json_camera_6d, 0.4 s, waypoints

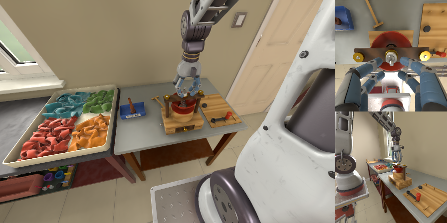R 86 -94 536, 0 68 73, 98 -15 14, 38, tips 19 -26 146, 18 28 147, -18 23 147, -18 -23 147. Camera 583, 0 -68 -73
{"arm": {"position": [0.086, -0.094, 0.536], "rotation": [-0.209, -0.714, 0.668, 0.978, -0.153, 0.142], "gripper": 0.038, "thumb": [0.019, -0.026, 0.146], "index": [0.018, 0.028, 0.147], "middle": [-0.018, 0.023, 0.147], "ring": [-0.018, -0.023, 0.147]}}

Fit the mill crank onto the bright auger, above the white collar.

{"arm": {"position": [0.086, -0.109, 0.520], "rotation": [-0.209, -0.712, 0.670, 0.978, -0.153, 0.142], "gripper": 0.033, "thumb": [0.019, -0.025, 0.146], "index": [0.018, 0.025, 0.147], "middle": [-0.018, 0.025, 0.147], "ring": [-0.018, -0.025, 0.147]}}
